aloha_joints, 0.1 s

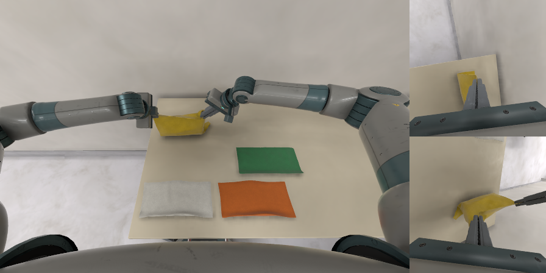R joints 72 32 -91 103 62 -48 90, 648 5 982, 30 51 -80, 14 81 57, 2. L joints 68 47 -90 117 33 -73 -11, 653 227 976, 59 0 -81, 81 0 59, 2. Torso joints 845. Base. Head 0 55. Camera 129 1 1559, 57 0 -82, 0 -100 0
[1.184, 0.823, -1.566, 2.046, 0.584, -1.280, -0.193, 0.02, 1.252, 0.552, -1.584, 1.791, 1.085, -0.834, 1.576, 0.02, 0.845, 0.000, 0.000, 0.000, 0.001, 0.959]

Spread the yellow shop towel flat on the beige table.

[1.088, 0.842, -1.594, 2.109, 0.416, -1.287, -0.108, 0.00, 1.181, 0.570, -1.598, 1.849, 0.979, -0.823, 1.625, 0.00, 0.845, 0.000, 0.000, 0.000, 0.000, 0.959]
